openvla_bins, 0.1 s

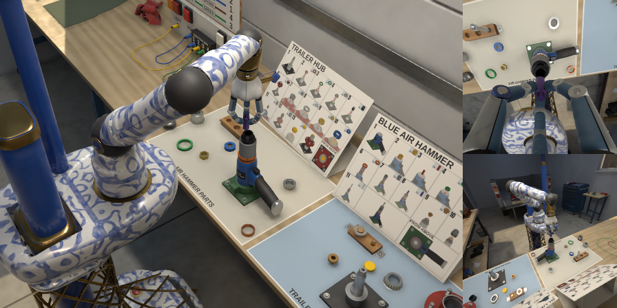R 42 -102 1492, 0 73 68, -7 68 -73, 14, tips 0 -14 145, 14 8 146, -13 7 145. Base. Camera 1231, 0 -73 -68

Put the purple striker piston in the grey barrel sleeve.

129 129 129 127 128 128 1 128 128 128 128 128 128 128 128 128 128 128 128
